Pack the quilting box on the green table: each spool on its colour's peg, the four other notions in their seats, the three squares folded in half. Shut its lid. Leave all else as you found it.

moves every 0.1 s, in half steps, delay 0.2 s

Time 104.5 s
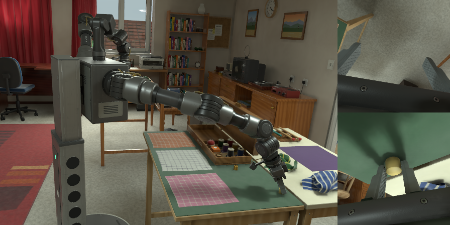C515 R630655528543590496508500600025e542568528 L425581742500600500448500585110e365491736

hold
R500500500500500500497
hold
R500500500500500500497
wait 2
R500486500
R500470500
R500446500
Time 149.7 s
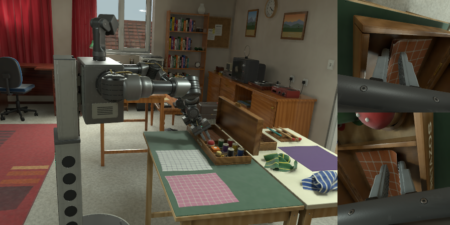C515 R566652659551585511417552482018e527561598 L555652706551585512583448518018e475558725

R485478496 L485478496
R482470496 L482470496e494472509
R479464495 L479464495e491468511
R476460495e500464497 L476460495e489464513
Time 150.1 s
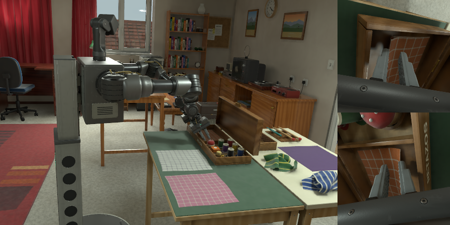C515 R563649658551585511417552482018e528559597 L553649706551585512583447518018e474556726

R474458494 L474456494e486464515
R474456494 L474458494e485462513
R476466495 L478464494
R488478497 L488480497
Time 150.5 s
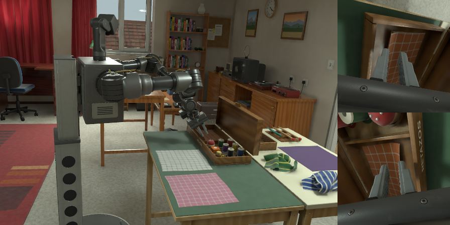C515 R559641657551585512417552482018e528553596 L548641704551585512583447518018e472549729

hold
hold
hold
R492494489500500503500 L492494489500500503500
